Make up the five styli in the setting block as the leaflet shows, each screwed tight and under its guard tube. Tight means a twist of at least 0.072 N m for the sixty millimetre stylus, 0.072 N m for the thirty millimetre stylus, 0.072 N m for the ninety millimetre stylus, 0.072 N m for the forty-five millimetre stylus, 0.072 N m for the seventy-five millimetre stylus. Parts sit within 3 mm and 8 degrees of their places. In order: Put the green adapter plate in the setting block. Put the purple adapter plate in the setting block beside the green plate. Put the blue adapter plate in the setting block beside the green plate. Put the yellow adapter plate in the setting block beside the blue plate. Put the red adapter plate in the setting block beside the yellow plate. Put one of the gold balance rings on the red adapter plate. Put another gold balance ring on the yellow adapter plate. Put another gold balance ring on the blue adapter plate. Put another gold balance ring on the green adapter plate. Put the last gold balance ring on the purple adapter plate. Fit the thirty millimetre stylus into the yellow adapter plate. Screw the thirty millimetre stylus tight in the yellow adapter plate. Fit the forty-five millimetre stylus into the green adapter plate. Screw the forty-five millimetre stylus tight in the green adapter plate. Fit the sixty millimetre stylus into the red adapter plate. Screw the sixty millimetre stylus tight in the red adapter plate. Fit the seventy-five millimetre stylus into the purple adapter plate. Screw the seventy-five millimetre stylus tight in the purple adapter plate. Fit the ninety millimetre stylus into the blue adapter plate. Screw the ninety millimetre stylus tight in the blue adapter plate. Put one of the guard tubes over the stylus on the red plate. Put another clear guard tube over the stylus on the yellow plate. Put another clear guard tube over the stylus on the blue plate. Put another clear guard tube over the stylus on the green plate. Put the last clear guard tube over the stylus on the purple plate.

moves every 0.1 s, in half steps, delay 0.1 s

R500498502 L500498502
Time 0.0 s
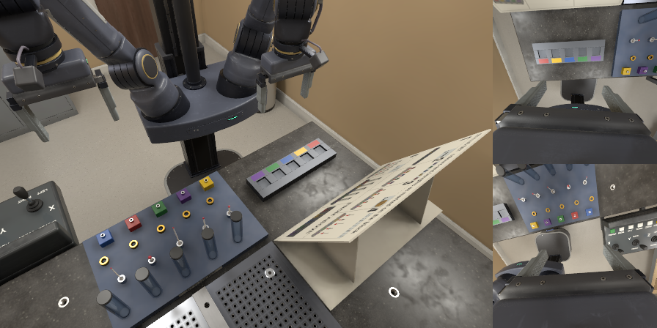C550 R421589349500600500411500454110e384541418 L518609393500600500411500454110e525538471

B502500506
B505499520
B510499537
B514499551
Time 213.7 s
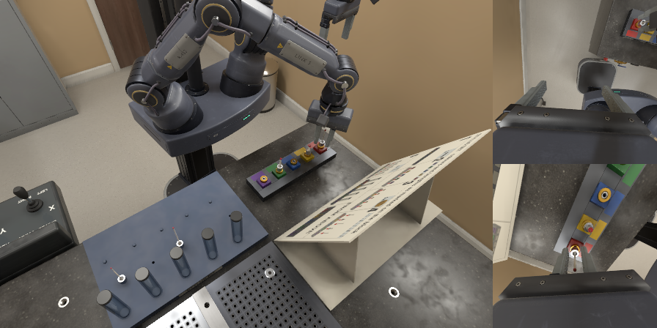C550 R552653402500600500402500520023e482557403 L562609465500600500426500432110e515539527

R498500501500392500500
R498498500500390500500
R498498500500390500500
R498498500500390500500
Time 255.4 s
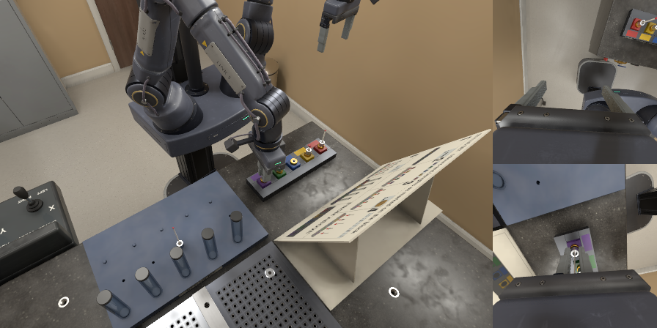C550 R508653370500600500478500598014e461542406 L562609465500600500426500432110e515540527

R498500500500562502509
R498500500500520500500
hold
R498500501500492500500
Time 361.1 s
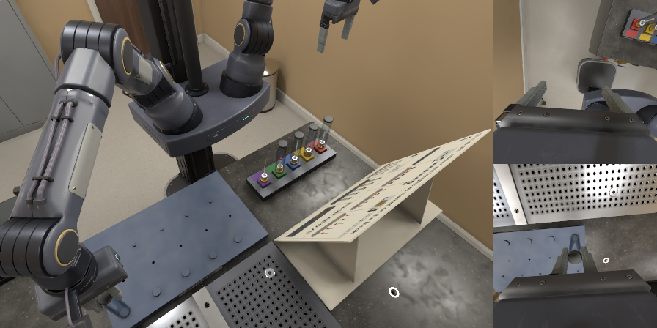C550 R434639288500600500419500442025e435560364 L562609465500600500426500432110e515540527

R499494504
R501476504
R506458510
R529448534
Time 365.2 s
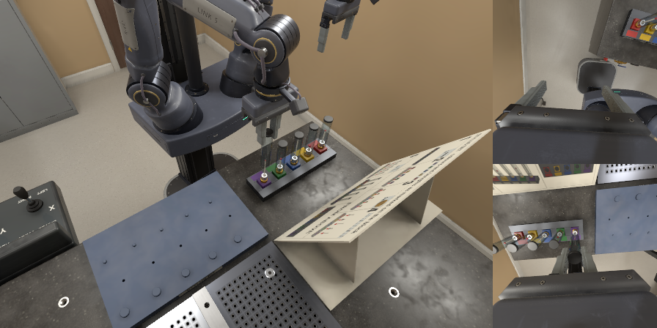C550 R508622370499600500419500442025e445536407 L562609465500600500426500432110e515540527

R498552501
R498532501
R498520501
R498516501
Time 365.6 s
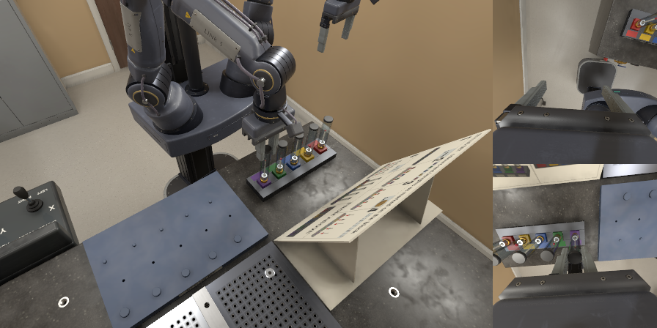C550 R508632370500600500419500442025e448537406 L562609465500600500426500432110e515540527

R498516501
hold
hold
R498500501500500500510
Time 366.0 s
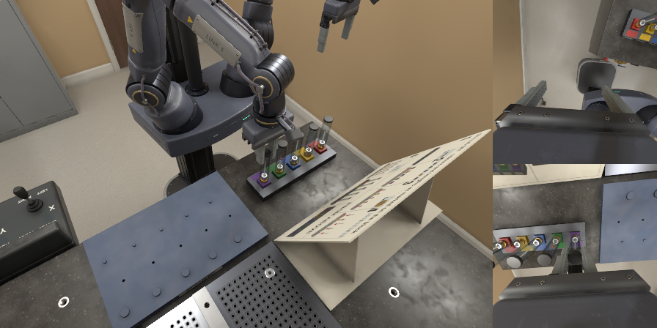C550 R508635371500600500419500442025e449538405 L562609465500600500426500432110e515540527

hold
hold
hold
R498496500
R498478500
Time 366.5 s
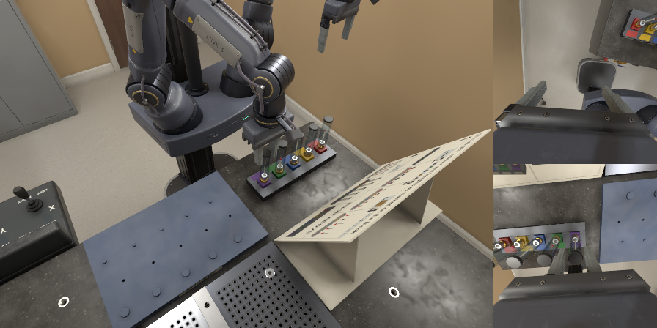C550 R508635371500600500419500442035e449538405 L562609465500600500426500432110e515540527

R498458501500500500525
R494434507
R488418516
R472420536
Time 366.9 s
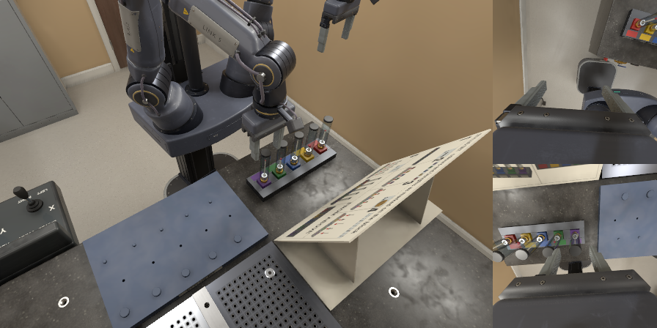C550 R507624372500600500419500442060e442536407 L562609465500600500426500432110e515540527

R457436557
R448456569
R445472571500500500500
R455484557
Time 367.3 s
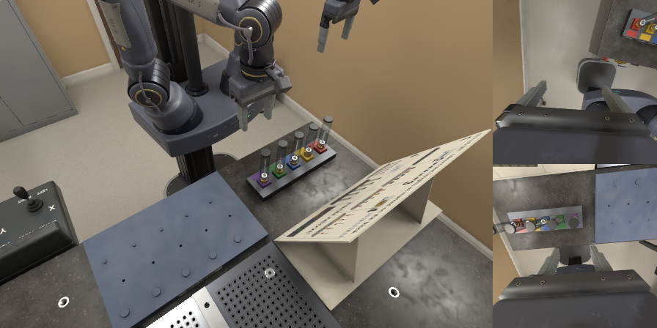C550 R499612384500600500419500442060e425534410 L562609465500600500426500432110e515540527

R470490538
R485496521
hold
hold
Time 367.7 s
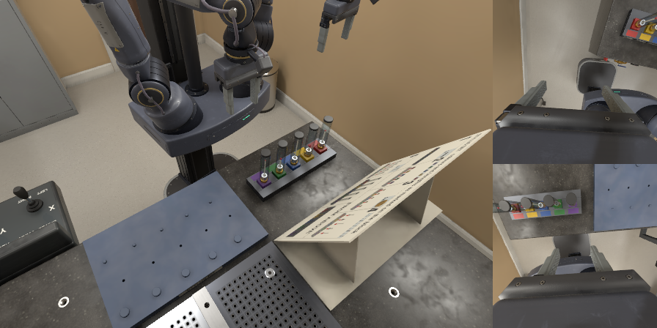C550 R493610391500600500419500442060e419534410 L562609465500600500426500432110e515540527

hold
hold
hold
hold
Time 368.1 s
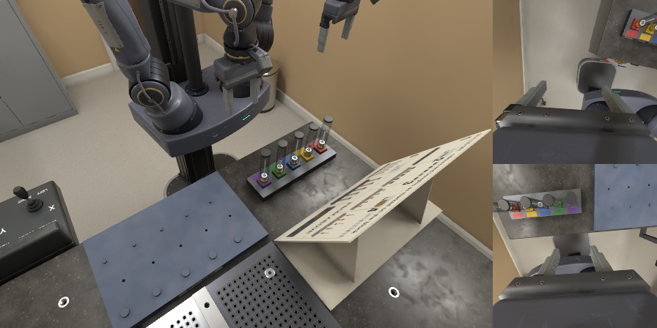C550 R493610391500600500419500442060e419534410 L562609465500600500426500432110e515540527

hold
hold
hold
hold
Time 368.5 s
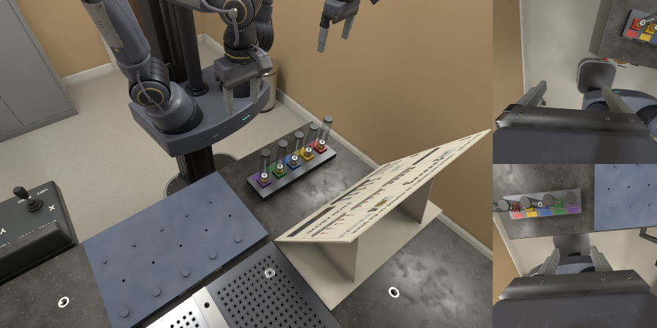C550 R493610391500600500419500442060e419534410 L562609465500600500426500432110e515540527

hold
hold
hold
hold
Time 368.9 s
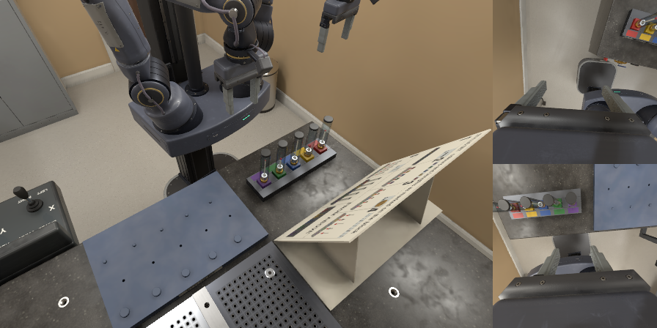C550 R493610391500600500419500442060e419534410 L562609465500600500426500432110e515540527

done
